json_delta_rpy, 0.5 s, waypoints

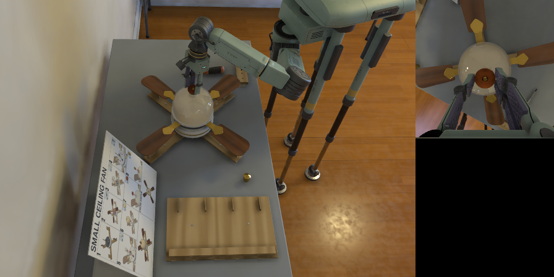R 675 88 1017, 10 3 -99, 25 -97 0, 40. Base. Camera 1063 1046 2042, -27 -55 -79, -92 38 5

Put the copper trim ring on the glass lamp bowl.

{"arm": {"position": {"x": 0.0, "y": -0.1, "z": -7.3}, "grip": 0.30}}
